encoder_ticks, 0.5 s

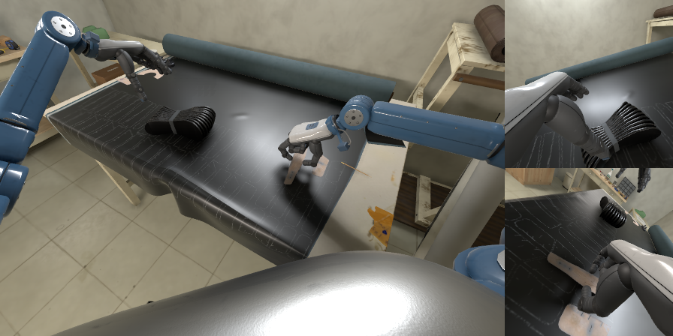R joints 55 76 -66 119 85 -48 -11, 610 -331 12, 0 1 -100, 65 76 1, 21, tips 24 39 155, 24 98 156, 10 64 89, -14 60 80, -31 60 72. L joints 73 25 -42 59 84 -70 -10, 965 139 222, -6 -40 -91, -80 57 -20, 136, tips 21 15 175, 30 -147 177, 5 -149 178, -17 -149 172, -40 -147 146. Torso joints 397. Camera 135 -22 588, 64 -17 -75, -26 -97 0
2675,2915,1296,3402,3014,1503,1923,21,24,39,155,24,98,156,10,64,89,-14,60,80,-31,60,72,2874,2332,1568,2714,3003,1250,1929,136,21,15,175,30,-147,177,5,-149,178,-17,-149,172,-40,-147,146,397

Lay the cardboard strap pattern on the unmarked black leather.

2682,2917,1302,3405,3022,1492,1923,6,24,45,153,25,92,155,10,63,90,-15,61,79,-30,59,72,2874,2332,1568,2714,3003,1251,1929,136,21,16,176,30,-149,177,5,-149,178,-17,-149,172,-40,-147,146,397
